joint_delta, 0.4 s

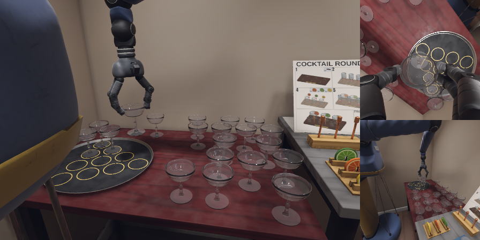R joints 100 17 -114 105 -68 4 45, 694 21 233, 0 -1 -100, -67 74 -1, 80, tips 0 -56 176, 15 46 178, -15 47 178. Torso joints 809. Camera -13 -315 446, 92 20 -34, 21 -98 -3

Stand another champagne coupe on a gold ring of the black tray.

R498420523467493517564485t500511499i500491499m500491499 T497
